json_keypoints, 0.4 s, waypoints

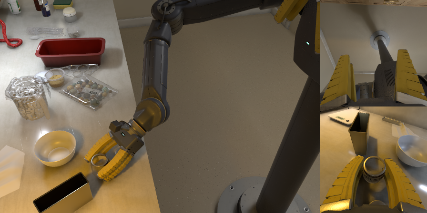R 834 -44 26, 87 21 -45, 24 -97 0, 52. L 351 102 431, 0 0 -100, -8 -100 0, 110. Camera 883 523 789, -30 -66 -69, -91 41 0
{"right": {"points": [730.2, -69.8, 80.5, 825.6, -9.6, 26.1, 842.6, -79.1, 26.1]}, "left": {"points": [350.8, 102.0, 550.7, 345.5, 37.2, 430.7, 356.1, 166.9, 430.7]}}

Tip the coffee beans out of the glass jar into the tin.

{"right": {"points": [730.3, -69.8, 80.9, 823.8, -2.3, 26.5, 844.5, -86.4, 26.4]}, "left": {"points": [350.8, 102.2, 550.6, 345.5, 37.3, 430.6, 356.1, 167.0, 430.6]}}
